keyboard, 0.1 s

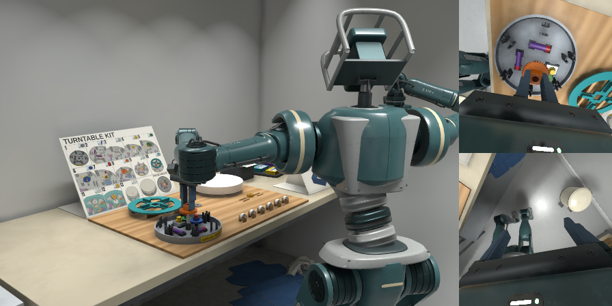R 599 268 1603, 0 100 -1, 97 0 25, 110. L -125 434 1313, 0 100 0, -77 0 64, 21. Base. Camera 531, 0 20 98, 100 -1 0

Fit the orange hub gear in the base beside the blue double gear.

L> f3 x21
